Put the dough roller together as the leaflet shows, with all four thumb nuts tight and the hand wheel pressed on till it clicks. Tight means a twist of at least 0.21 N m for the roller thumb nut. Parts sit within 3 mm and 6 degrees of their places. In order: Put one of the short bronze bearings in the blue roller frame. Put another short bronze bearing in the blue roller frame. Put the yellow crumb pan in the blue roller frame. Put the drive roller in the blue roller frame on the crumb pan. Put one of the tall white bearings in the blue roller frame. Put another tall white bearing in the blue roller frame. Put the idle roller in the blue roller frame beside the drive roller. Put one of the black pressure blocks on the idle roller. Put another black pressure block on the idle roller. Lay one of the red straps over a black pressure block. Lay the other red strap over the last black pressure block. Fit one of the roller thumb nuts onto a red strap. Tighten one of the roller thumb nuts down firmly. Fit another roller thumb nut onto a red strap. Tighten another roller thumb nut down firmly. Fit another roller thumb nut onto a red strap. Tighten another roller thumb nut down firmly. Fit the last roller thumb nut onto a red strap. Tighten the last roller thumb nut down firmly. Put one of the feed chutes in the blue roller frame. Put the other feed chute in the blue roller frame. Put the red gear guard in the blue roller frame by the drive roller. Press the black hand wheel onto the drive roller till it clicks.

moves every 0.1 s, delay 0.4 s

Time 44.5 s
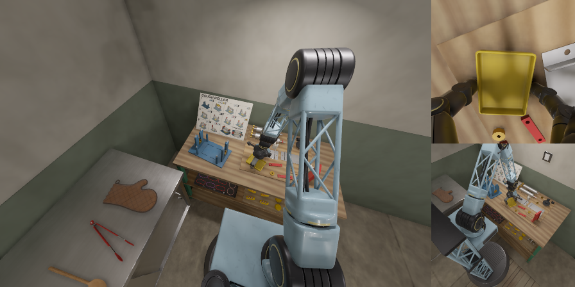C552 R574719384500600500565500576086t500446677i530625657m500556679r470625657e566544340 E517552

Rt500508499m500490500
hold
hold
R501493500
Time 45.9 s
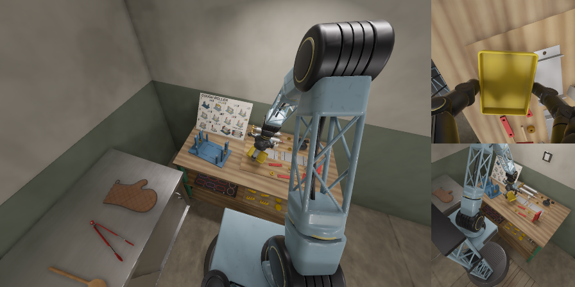C552 R571697385500600501562499578085t500450677i530625657m500558679r470625657e559527322 E517552

R438483519500497501500
R437486518500497501500
R437488518500497501500
R436493518500497500500
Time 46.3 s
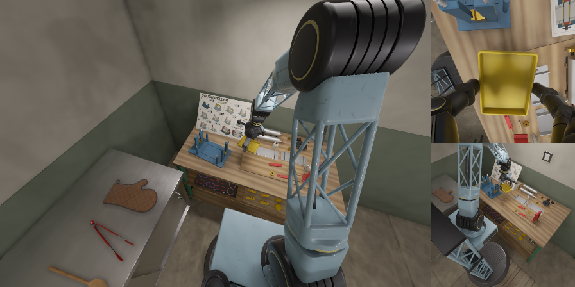C552 R550674391500600501558499581085t500450677i530625657m500558679r470625657e549520311 E517552

R437501518500496500500
R443517517500496501500
R453531514501497501500
R472540509501497501500e467532525
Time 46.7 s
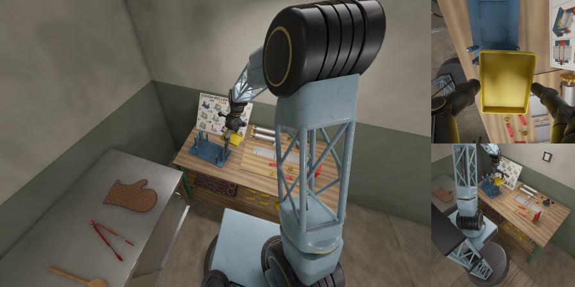C552 R522667400500600501555499584085t500450677i530625657m500558679r470625657e538521311 E517552

R489542503e475529523
R499540500
R503538500
R503537500
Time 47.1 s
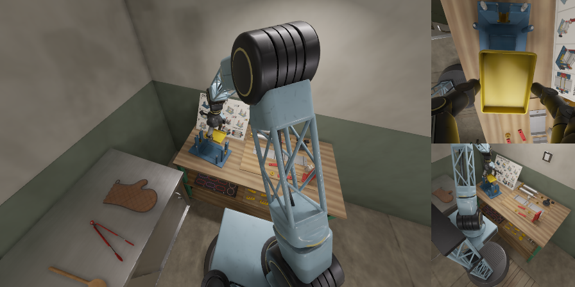C552 R498673407500600500550500586085t500450677i530625657m500558679r470625657e526530318 E517552

R502537500
R502537499
R501536499
R501531499
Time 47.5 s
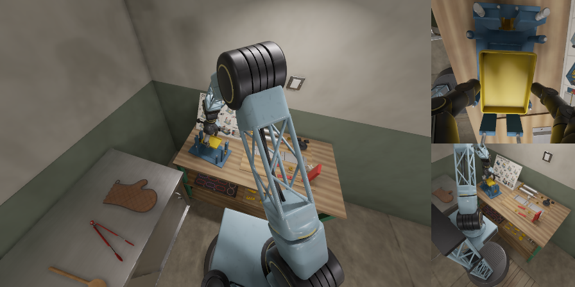C552 R494690408500600501549500587085t500450677i530625657m500558679r470625657e521539327 E517552

R501525500
R502515500
R502508500
hold
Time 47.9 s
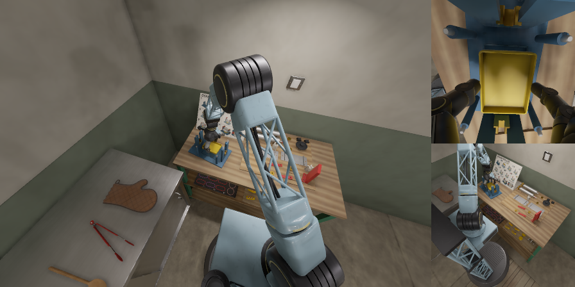C552 R494706408500600501549500587085t500450677i530625657m500558679r470625657e518548334 E517552

hold
hold
hold
R500503498
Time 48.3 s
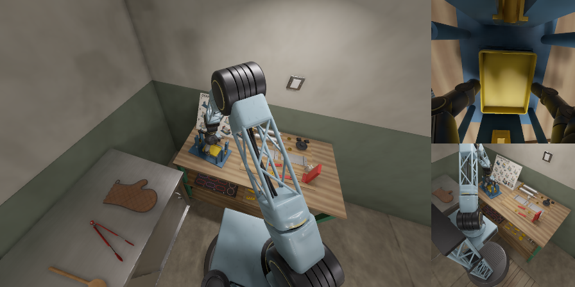C552 R494713408499600501549499587085t500450677i530625657m500558679r470625657e518552337 E517552

R499506497501501500500
R499508497
R500508498
R501506499
R501504500
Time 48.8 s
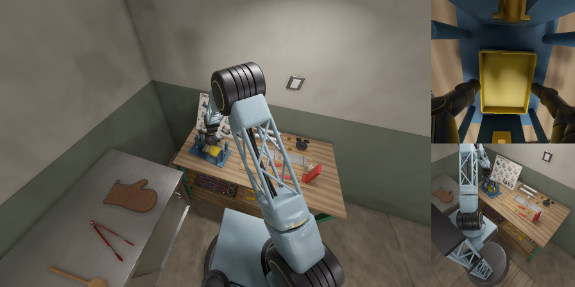C552 R494714408499600501549499587085t500450677i530625657m500558679r470625657e517552337 E517552

R501502500
hold
hold
Rt500504500m500495500
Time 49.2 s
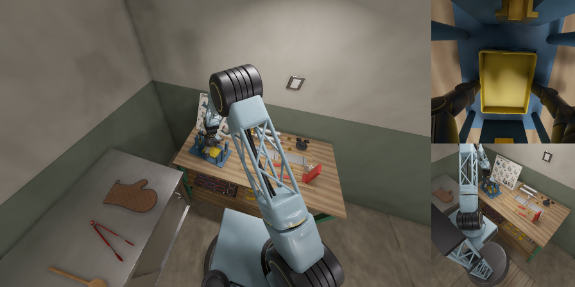C552 R494717407500600502550499587085t500450677i530625657m500558679r470625657e516554338 E517552

R501500499t500500501m500500501
Rt500499500m500501500
R502499500t500499500
R502496500t500499500
R501493500t500499500m500501500
R501491499t500494499m500505500
R501492499t500490499m500507500
R501495500t500489499m500505499
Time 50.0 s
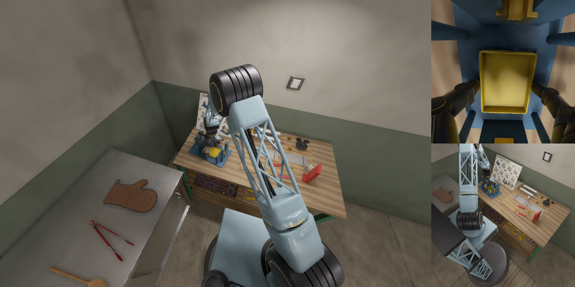C552 R494716407500600502550498587089t500448677i530625657m500560679r470625657e516554338 E517552

R501497500t500492499m500502499
Rm500499499
hold
Rm500498500
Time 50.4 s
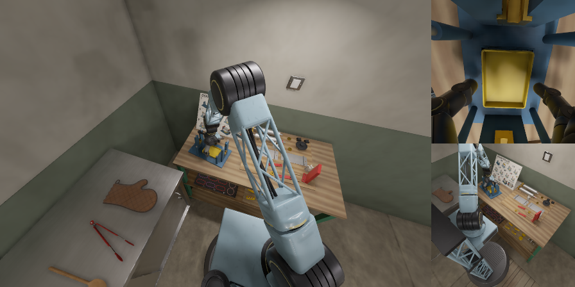C552 R494713407500600502550498587100t500442677i530625657m500565679r470625657e517551336 E517552

Rm500498500
Rt500499500
Rt500495501i500495504m500503501r500495504
Rt500490503i500485512m500511502r500485512
Rt500481502i500474517m500516501r500474517
Rt500478500i500472517m500517500r500472517
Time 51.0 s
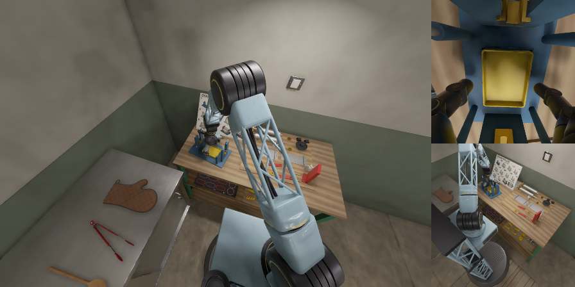C552 R494712407500600502550499587104t500436676i530625657m500564678r470625657e517551336 E517552

Ri500480510m500512499r500480510
Rt500492499m500510499
Rt500495498m500506499
hold
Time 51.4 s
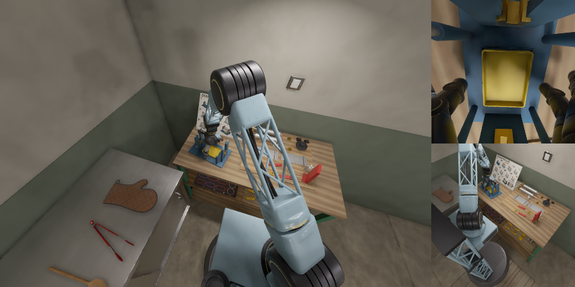C552 R494712407500600502550499587132t500422678i530605671m500577680r470605671e517551336 E517552

R501499499t500499499i500497501m500499500r500497501
R501493499t500503499i500494500m500495499r500494500
R501484499501499500500t500507500i500491500m500492500r500491500
R501470499t500510500i500490500m500490500r500490500
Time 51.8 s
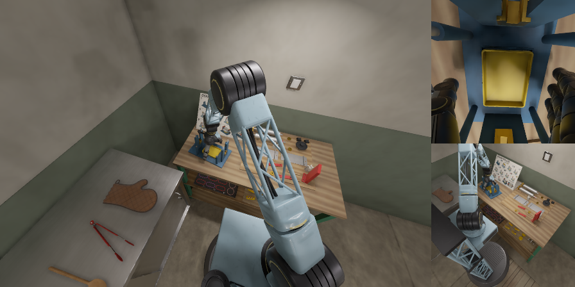C552 R494712407500600502550499587152t500410677i530591678m500590678r470591678e517551336 E517552

R502457499501499499500t500511500i500490500m500490500r500490500
R504444500502498498500t500509500i500490500m500490500r500490500
R508438501503498498500t500507500i500490500m500490500r500490500
R518439503503497498500t500506500i500490500m500490500r500490500
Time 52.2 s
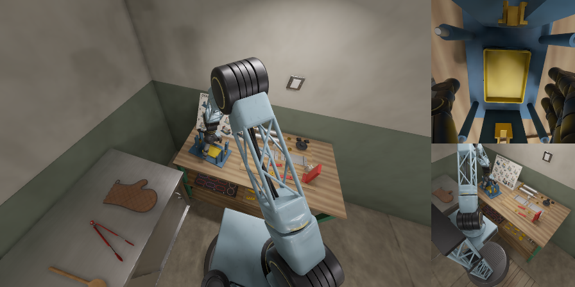C552 R494707407500600503549498587145t500414676i530582678m500583678r470582678e517548334 E517552

R531445506503497498500t500506500i500489500m500489500r500489500
R547460510504497498500t500507500i500489500m500489500r500489500
R558477511504497498500t500508499i500489500m500489500r500489500
R564495512503497498500t500509499i500489500m500489500r500489500
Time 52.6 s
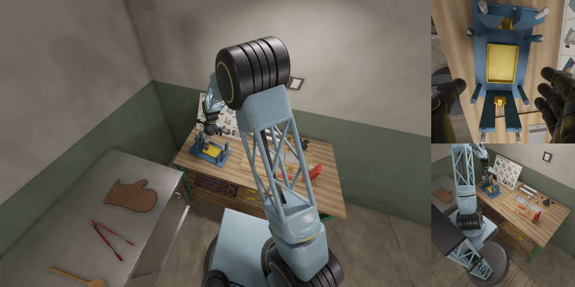C552 R496683408501600507546493588122t500425677i530570678m500570678r470570678e520535322 E517552

R566506514503497498500t500509500i500489500m500489500r500489500
R566514513502498498500t500509500i500488500m500489500r500488500
R565516513503498498500t500510500i500489500m500489500r500489500
R564518513503498499500t500511500i500495500m500495500r500495500
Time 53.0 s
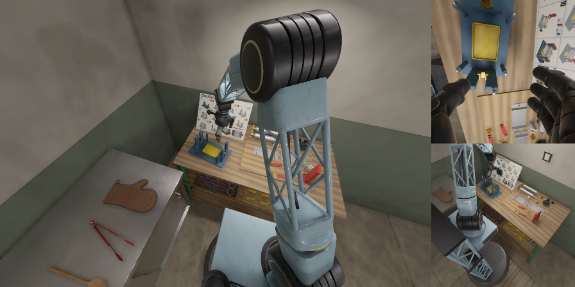C552 R513668411504599512542487590103t500432677i530558678m500558678r470558678e531525314 E517552

R564517513503498499500t500510500i500497500m500496500r500497500
R565517513503498499500t500510500i500498500r500498500
R565518512503498498500t500500499i500499500m500499500r500499500
R564520513504498498500t500502499i500497499m500497499r500497499
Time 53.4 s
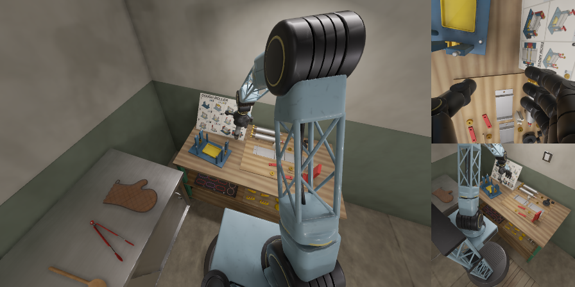C552 R544673417506598517538482591077t500443676i530543678m500543678r470543678e542526318 E517552

R562522514504498499500t500502500i500499500m500499500r500499500
R560528515504498499500t500505500
R556534515504498499500t500505500
R544539516504498499500t500502500i500499500m500499500r500499500
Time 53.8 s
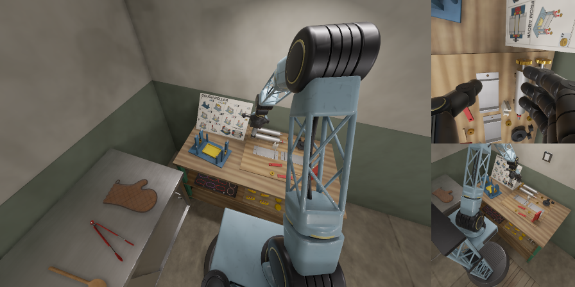C552 R571680423507598521535478591067t500451676i530541678m500541678r470541678e556530326 E517552

R532541515504498499500t500505499i500497499m500497499r500497499
R517535511t500502500i500501500m500500499r500501500
R508526507i500501500m500501500r500501500
R501515503
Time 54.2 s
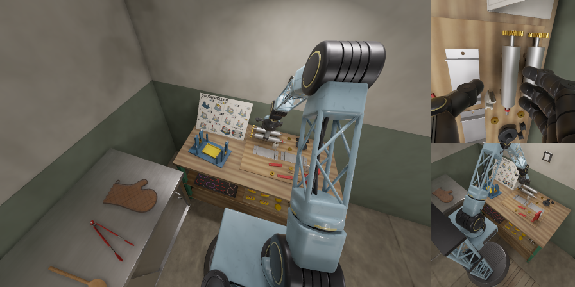C552 R596693429508596526531473591062t500455676i530540678m500540678r470540678e573539334 E517552

R501507502
R501503501
hold
hold
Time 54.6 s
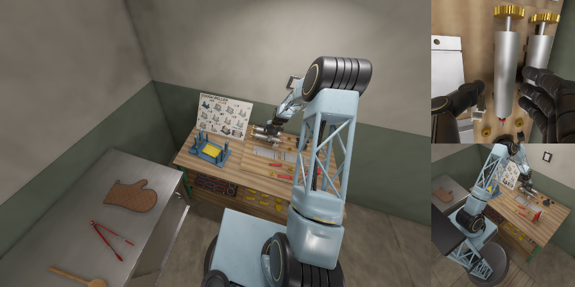C552 R602706434508596528530471591059t500457676i530540678m500540678r470540678e582549342 E517552

hold
R501502500
R501504500
R501506501501499500500
R502507501
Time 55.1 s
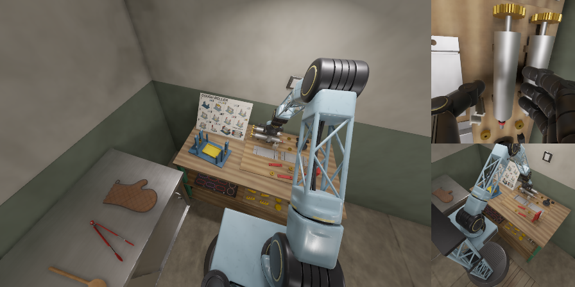C552 R602707434509595529530470591060t500457676i530540678m500540678r470540678e582551343 E517552

R502507501
R502507501
R501507501
R502507501
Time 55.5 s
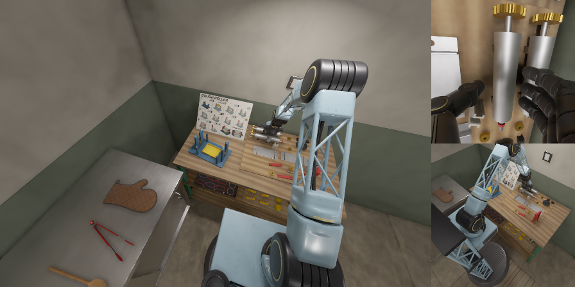C552 R602708435509595529529469591060t500457676i530540678m500540678r470540678e582552344 E517552

R502506501
R502506501
R501506501
R501507501
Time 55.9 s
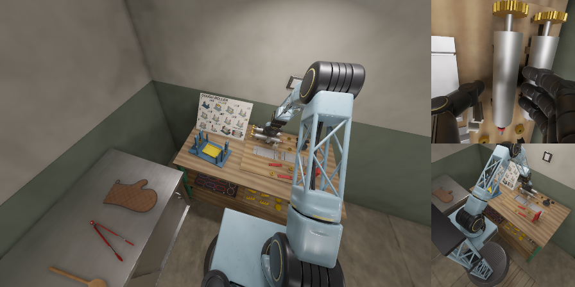C552 R602711435508595530529469591060t500457676i530540678m500540678r470540678e583553345 E517552

R502507501
R502507501
R502507501
R501506502
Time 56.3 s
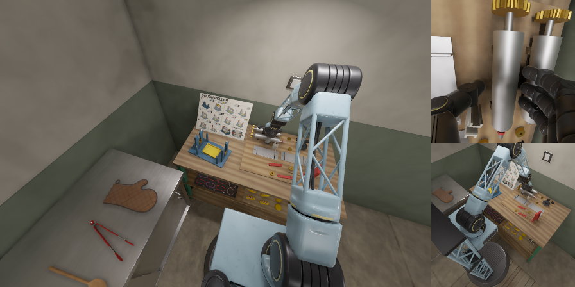C552 R603713436508595530529469591060t500457676i530540678m500540678r470540678e583555346 E517552

R502506502
R502506501
R502505500
R501501499
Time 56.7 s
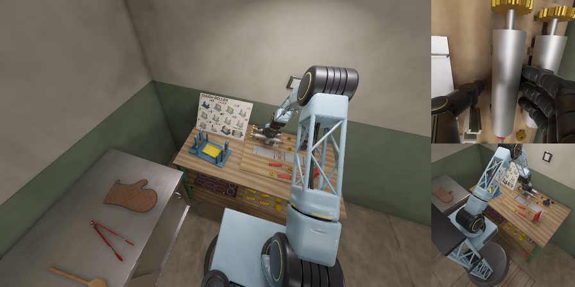C552 R603715437508595529529469591060t500457676i530540678m500540678r470540678e583557348 E517552

hold
hold
hold
hold
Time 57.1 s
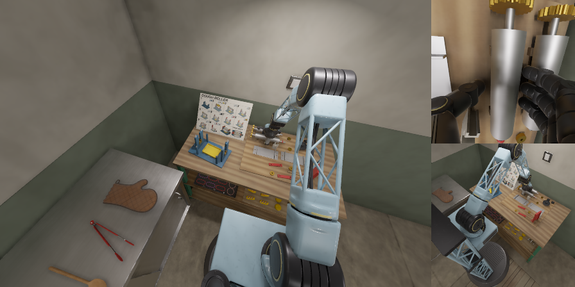C552 R603717437508595529529470591060t500457676i530540678m500540678r470540678e584559349 E517552

hold
Rt500502500i500498500m500498500r500498500
Rt500505500i500495500m500495500r500495500
hold
Rt500505500i500495500m500495500r500495500
Rt500505500i500499500m500495500r500495500
Rt500505500i500501500m500499500r500499500
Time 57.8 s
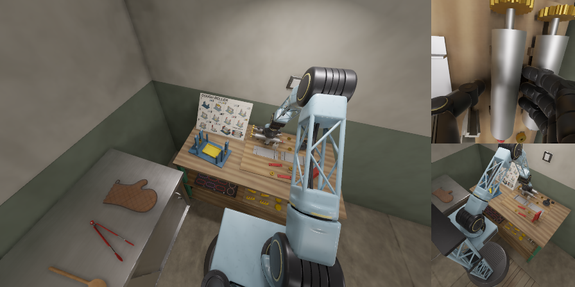C552 R603716437508595529529469591059t500458676i530540678m500540678r470540678e584558348 E517552

Rt500505500i500501500m500501500r500501500
Rt500505500
Rt500505500
Rt500501500
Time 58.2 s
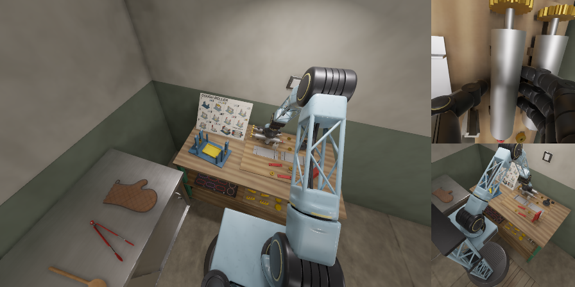C552 R603716437509595530529469591049t500463676i530536678m500535678r470535678e584559348 E517552

Rt500511497i500493499m500493499r500493499
Rt500522492i500487497m500486497r500486497
R501499500t500529488i500483496m500482496r500482496
R501492499
R501482499t500529488i500483496m500482495r500482495
R501465500r500483496
R500449499m500483496
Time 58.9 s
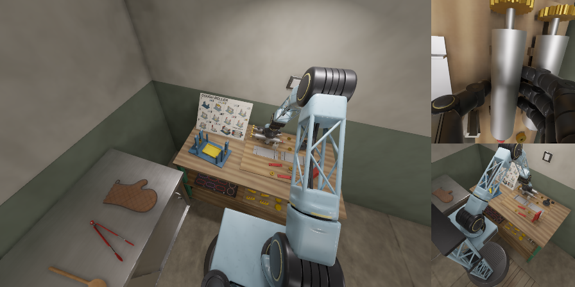C552 R603717437509595530529469591042t500470675i530535678m500535678r470535678e584559348 E517552

R495444498499501500500
R487446496
R472456493497502501500
R461466489496502501500
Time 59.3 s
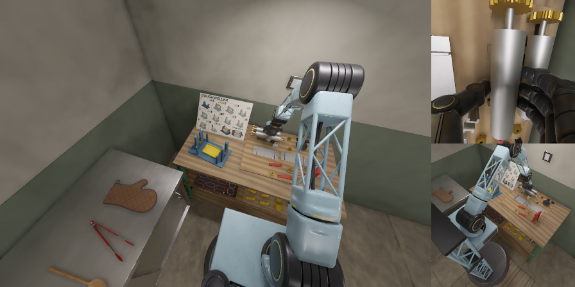C552 R603707437509595529529469591041t500470675i530534678m500534678r470534678e583554345 E517552

R453474488496503501500
R450478487496503501500
R449482486496503502500
R449483486496502502500
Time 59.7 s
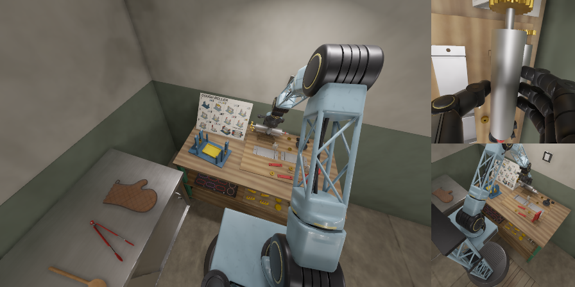C552 R597689435509596527531471591041t500470675i530534678m500534678r470534678e575541336 E517552

R448485486496502501500
R448485486497502501500
R448486486497502501500
R449485486497502502500
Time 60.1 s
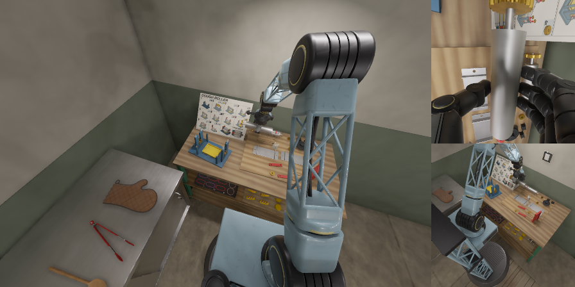C552 R573679429507597521536478591041t500470675i530534678m500534678r470534678e561534330 E517552

R449486486497502502500
R449486486496502502500
R449485486496502502500
R449486486497502502500
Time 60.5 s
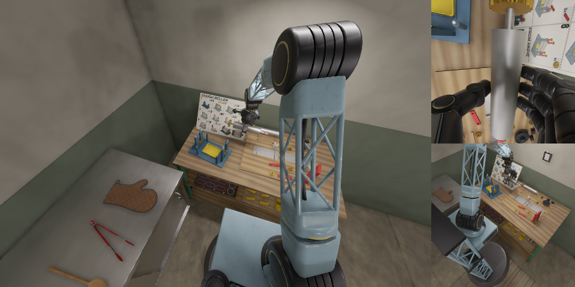C552 R550674424507598516539482591041t500470675i530534678m500534678r470534678e548530325 E517552

R449488485497503502500
R449491485496503502500
R449496486496503502500
R451503487496503502500
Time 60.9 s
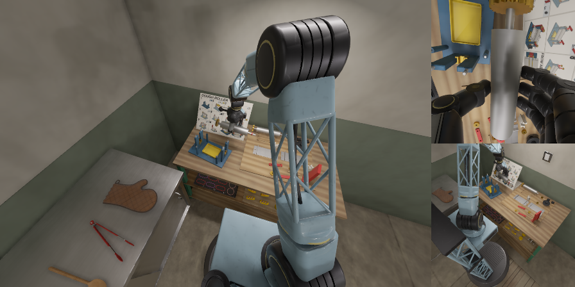C552 R528668418505599511542488590041t500470675i530534678m500534678r470534678e539527319 E517552

R458517488496503502500
R468527491496502502500
R483528495498501502500
R495521498499501502500
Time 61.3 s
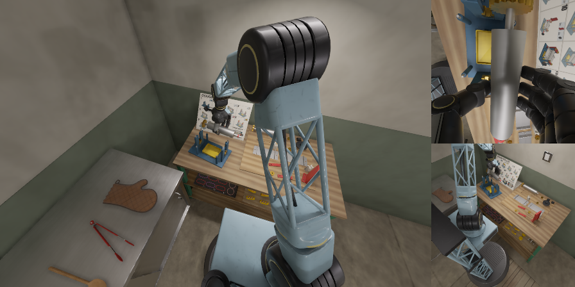C552 R505667412503600506546494588041t500470675i530534678m500534678r470534678e530527316 E517552

R502511499
R503504500
hold
hold
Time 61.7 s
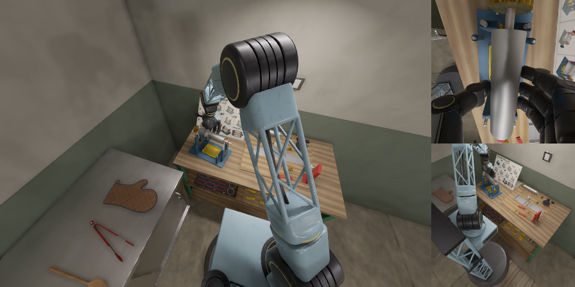C552 R493678409501600501549499587041t500470675i530534678m500534678r470534678e523533321 E517552

hold
hold
hold
hold
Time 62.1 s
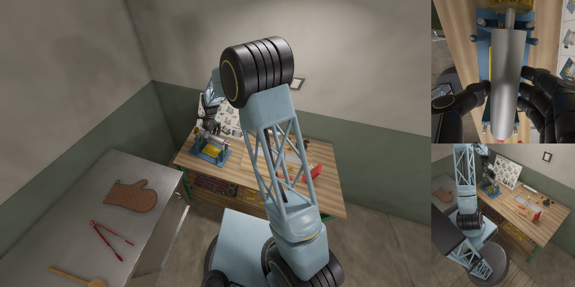C552 R493681409500600500549500587041t500470675i530534678m500534678r470534678e523535323 E517552

hold
R502497498
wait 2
R501497500
hold
R501500498
R501505497501499501500
R501514497
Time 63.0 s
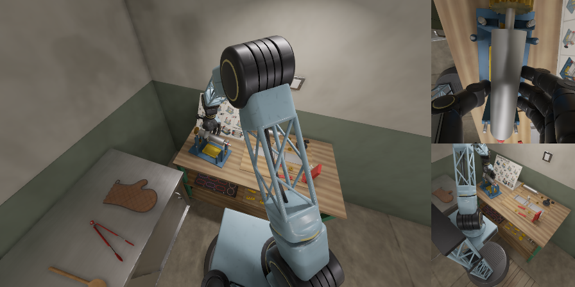C552 R493680409500600501549500587041t500470675i530534678m500534678r470534678e523535323 E517552

R501521498
R501525499
R501525499
R501522499
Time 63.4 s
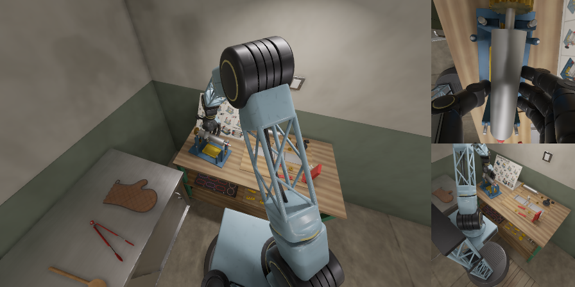C552 R493682409500600501549499587041t500470675i530534678m500534678r470534678e523535323 E517552

R501516499
R502512500
R502510499
R502509499
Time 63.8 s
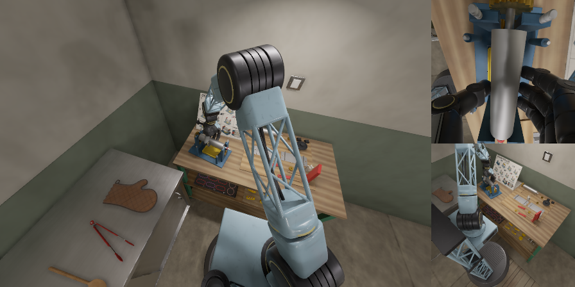C552 R493693408499600501549499587041t500470675i530534678m500534678r470534678e521541328 E517552

R501507499
R501505499
R502505500
R502504500
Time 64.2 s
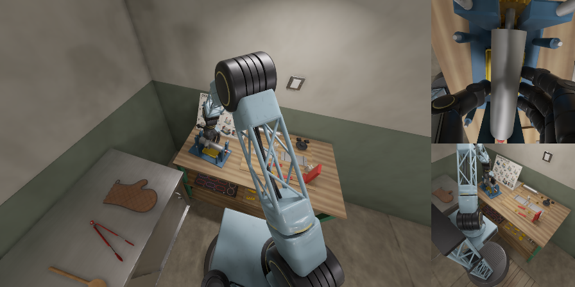C552 R493700409499600501549499587041t500470675i530534678m500534678r470534678e520545332 E517552

R502502499
R501499499
R501498499
hold
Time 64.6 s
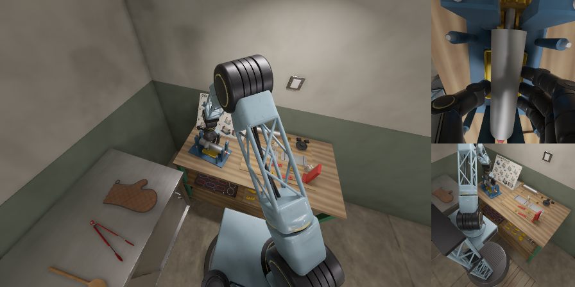C552 R493704409499600501549499587041t500470675i530534678m500534678r470534678e519547333 E517552

hold
R501501499t500526492i500487498m500484496r500484496
Rt500511499i500502502m500495500r500500501
Rt500487507i500531505m500519505r500530505
Rt500455506i500565495m500544503r500566495
Rt500446502i500573483m500549499r500575483
R502501500t500453495i500556476m500533496r500557476
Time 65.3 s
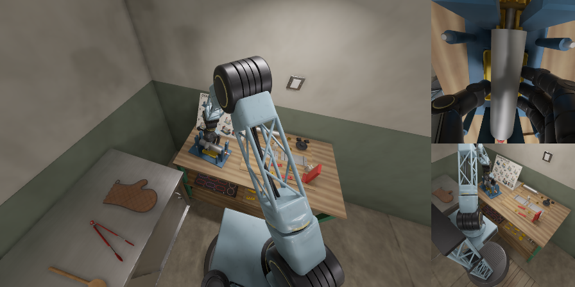C552 R493705409499600501549499587041t500470675i530534678m500534678r470534678e519548334 E517552

Rt500472492m500518495r500529482
Rt500487495i500513490r500513489
Rt500492497i500506495r500506495
R501499499t500498498m500499499
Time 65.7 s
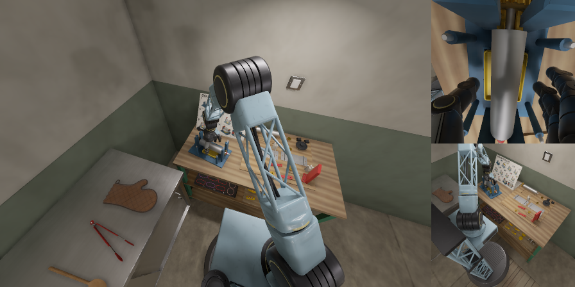C552 R493706409499600501549499587113t500436684i530594677m500573683r470593677e519548334 E517552

R501492500t500503499m500495500
R501483500t500508499m500492500
R502469500500501500500t500509500m500490500
R505457500501502501500t500510500m500490500
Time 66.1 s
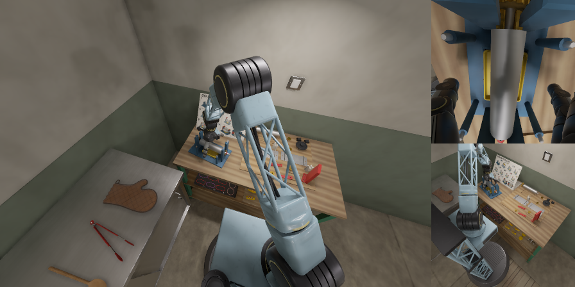C552 R493705409499600501549499587152t500411677i530623659m500590678r470622659e519548334 E517552

R513446501501502502500t500509500m500490500
R524444501501503502500t500507500m500490500
R540452503501503503500t500506500m500489500
R552466503501503503500t500506500m500489500
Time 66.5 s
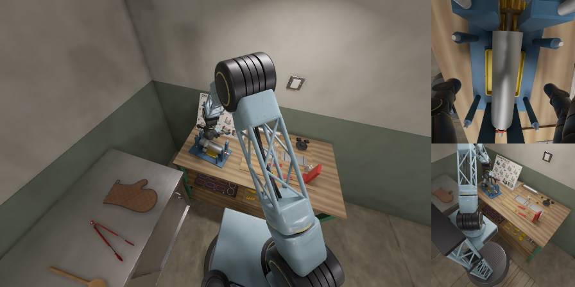C552 R493698409499600501549499587141t500416676i530623658m500581678r470625657e520543331 E517552

R562483504500503503500t500507499m500489500
R565497505500503502500t500508499m500489500
R567508505501503502500t500508499m500489500
R567513506501502502500t500508500m500489500
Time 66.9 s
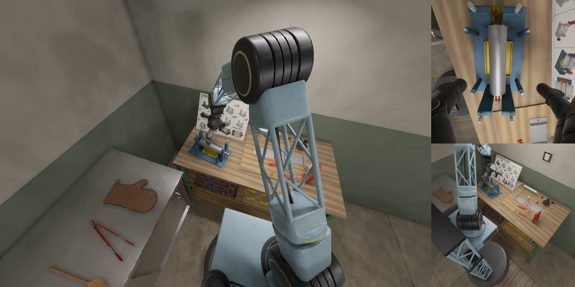C552 R503675410496600504552498585119t500426677i530623658m500568678r470625657e530530320 E517552

R567514504501502502500t500509500m500488500e521508514
R566515505501503502500t500509500m500488500
R565515504501503501500t500510500m500488500
R566515504501502501500t500509500m500489500
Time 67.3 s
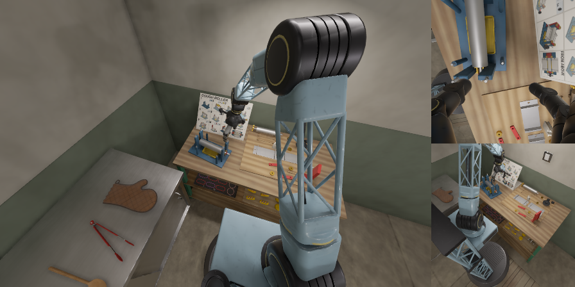C552 R529672411493600506556499583097t500434676i530623658m500554678r470625657e545526319 E517552

R566514505502502502500t500509500m500489500
R566514505502502502500t500510500m500494500
R567515504502502502500t500511500m500495500
R566517504502503502500t500512500
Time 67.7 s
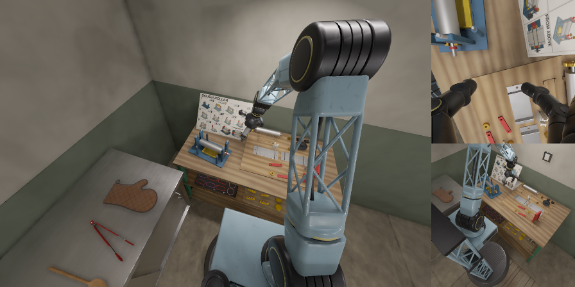C552 R557678413491599507559500581073t500444676i530623658m500540678r470625657e560529324 E517552

R564519504502503502500t500512500
R562523504502503502500t500508500
R554528503502503501500t500507498i500499500m500487496r500498501
R543531503501502501500t500502500i500501499m500499500r500500499
